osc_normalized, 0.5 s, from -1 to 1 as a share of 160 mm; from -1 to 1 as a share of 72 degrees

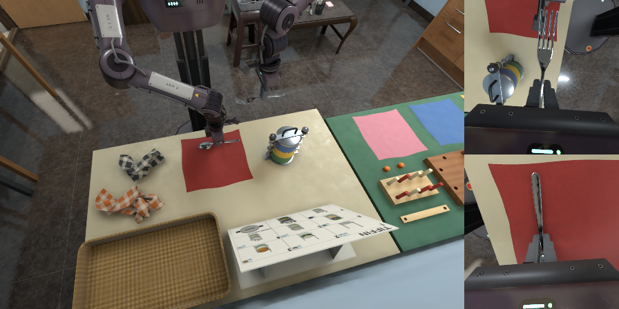R 390 26 17, 0 0 -100, 100 0 0, 6. L 381 217 253, 0 0 -100, -100 0 0, 7. Base. Camera 935 -48 844, -49 13 -86, 24 97 1

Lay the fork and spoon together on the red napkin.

[-0.003, 0.003, 0.000, -0.001, 0.001, -0.007, 0.61, 0.000, 0.000, 0.000, 0.000, 0.000, 0.000, 1.00, 0.000, 0.000, 0.000]
